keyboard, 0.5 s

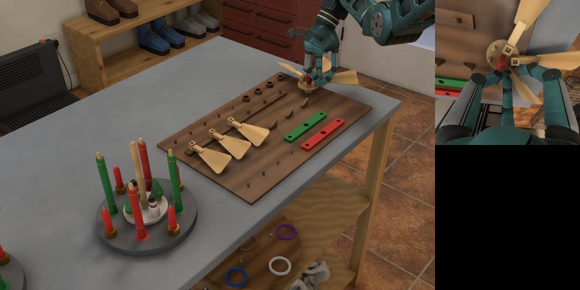R 256 637 1135, 4 100 -6, 91 -1 42, 14, tips 0 -9 153, 25 14 151, -8 4 153. Base. Camera 690, -3 60 80, 100 5 0

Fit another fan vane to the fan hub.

> a1 r17 s5 e1 thumb 0 2 -2
